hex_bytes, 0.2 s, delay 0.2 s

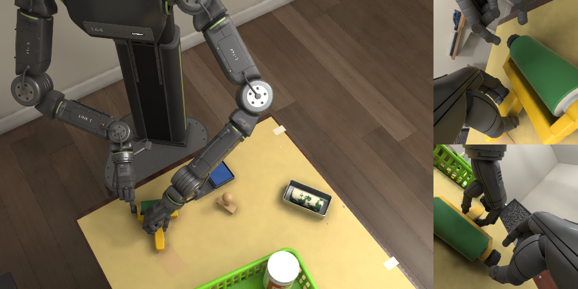R -238 1314 621, 7 87 -49, 12 -50 -86, 20, tips 13 16 105, 13 62 105, 5 37 63, -8 34 56, -18 33 50. L -157 1336 541, 5 92 -38, 99 0 15, 17, tips 12 -24 104, 19 -54 105, 5 -55 105, -8 -36 47, -19 -35 43. Base. Camera 2107, 1 85 53, 100 -1 0

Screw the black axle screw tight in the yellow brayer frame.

7F47FE880800800800BDF800800800800800800800800800800800800800800800800800800800800800F90800800800800800800800800800800800800800800800800800800
